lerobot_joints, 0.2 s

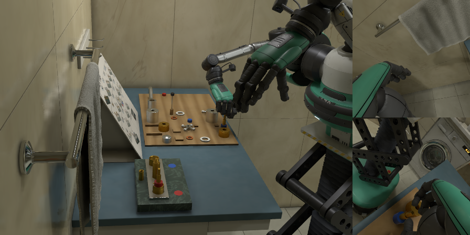R joints 101 124 -107 123 118 -83 -101, 210 -403 64, -1 0 -100, -8 100 0, 15, tips 18 26 106, 18 67 107, 6 44 74, -10 40 66, -21 39 59. L joints 99 40 -46 93 62 -108 37, 560 206 402, 0 0 -100, -100 0 0, 96, tips 15 12 123, 21 -106 124, 4 -106 125, -13 -107 122, -28 -104 102. Torso joints 212. Base. Camera 1053 780 669, -43 -81 -39, -89 45 5
{"right_j1.pos": 100.6, "right_j2.pos": 124.4, "right_j3.pos": -106.7, "right_j4.pos": 123.4, "right_j5.pos": 117.9, "right_j6.pos": -82.8, "right_j7.pos": -100.8, "right_grip.pos": 15, "right_thumb_x.pos": 17.7, "right_thumb_y.pos": 25.9, "right_thumb_z.pos": 106.3, "right_index_x.pos": 17.5, "right_index_y.pos": 67.2, "right_index_z.pos": 107.4, "right_middle_x.pos": 5.8, "right_middle_y.pos": 43.7, "right_middle_z.pos": 73.8, "right_ring_x.pos": -9.8, "right_ring_y.pos": 40.3, "right_ring_z.pos": 66.4, "right_little_x.pos": -21.2, "right_little_y.pos": 39.4, "right_little_z.pos": 59.3, "left_j1.pos": 99.3, "left_j2.pos": 39.8, "left_j3.pos": -45.6, "left_j4.pos": 92.6, "left_j5.pos": 61.9, "left_j6.pos": -107.9, "left_j7.pos": 37.2, "left_grip.pos": 100, "left_thumb_x.pos": 15.1, "left_thumb_y.pos": 12.0, "left_thumb_z.pos": 123.1, "left_index_x.pos": 21.1, "left_index_y.pos": -105.7, "left_index_z.pos": 124.2, "left_middle_x.pos": 4.0, "left_middle_y.pos": -106.2, "left_middle_z.pos": 125.3, "left_ring_x.pos": -12.5, "left_ring_y.pos": -106.9, "left_ring_z.pos": 121.5, "left_little_x.pos": -28.1, "left_little_y.pos": -104.4, "left_little_z.pos": 102.2, "t1.pos": 212.1, "forward.pos": 0.0, "left.pos": 0.0, "turn_left.pos": 0.0}

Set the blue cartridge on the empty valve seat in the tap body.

{"right_j1.pos": 100.1, "right_j2.pos": 123.7, "right_j3.pos": -108.8, "right_j4.pos": 122.7, "right_j5.pos": 117.1, "right_j6.pos": -80.6, "right_j7.pos": -102.2, "right_grip.pos": 15, "right_thumb_x.pos": 17.7, "right_thumb_y.pos": 25.8, "right_thumb_z.pos": 106.3, "right_index_x.pos": 17.5, "right_index_y.pos": 67.2, "right_index_z.pos": 107.3, "right_middle_x.pos": 5.8, "right_middle_y.pos": 43.7, "right_middle_z.pos": 74.0, "right_ring_x.pos": -9.8, "right_ring_y.pos": 40.5, "right_ring_z.pos": 66.3, "right_little_x.pos": -20.9, "right_little_y.pos": 39.3, "right_little_z.pos": 59.2, "left_j1.pos": 99.3, "left_j2.pos": 39.8, "left_j3.pos": -45.6, "left_j4.pos": 92.6, "left_j5.pos": 61.9, "left_j6.pos": -107.9, "left_j7.pos": 37.2, "left_grip.pos": 100, "left_thumb_x.pos": 15.1, "left_thumb_y.pos": 12.0, "left_thumb_z.pos": 123.1, "left_index_x.pos": 21.1, "left_index_y.pos": -105.7, "left_index_z.pos": 124.2, "left_middle_x.pos": 4.0, "left_middle_y.pos": -106.2, "left_middle_z.pos": 125.3, "left_ring_x.pos": -12.5, "left_ring_y.pos": -106.9, "left_ring_z.pos": 121.5, "left_little_x.pos": -28.1, "left_little_y.pos": -104.4, "left_little_z.pos": 102.2, "t1.pos": 212.1, "forward.pos": 0.0, "left.pos": -0.1, "turn_left.pos": 0.0}
